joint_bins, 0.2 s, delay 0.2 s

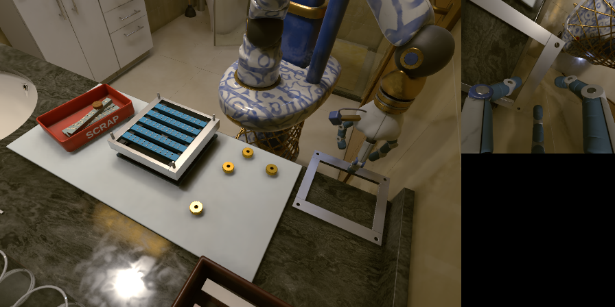R joints -43 23 29 103 -13 56 -115, 241 405 37, 0 0 -100, -98 -21 0, 62, tips 0 -39 147, 34 20 146, -34 19 146. Torso joints 400. Camera 722 414 481, -51 -39 -77, -65 76 4

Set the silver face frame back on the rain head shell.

128 130 128 130 127 124 128 111 128 128 128 128 128 128 128 128 128 128
